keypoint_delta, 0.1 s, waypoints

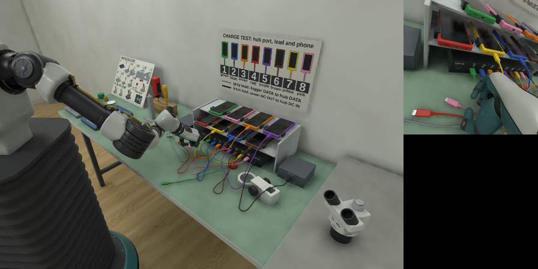R -78 662 974, -5 98 20, 97 0 25, 10, tips 18 29 106, 18 65 108, 6 44 74, -10 41 66, -22 39 60. Base. Camera 1442, -2 52 85, 100 4 0

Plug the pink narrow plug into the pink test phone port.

R496512520504500503496500500t500501500i500500500m500500500r500500500l500500500
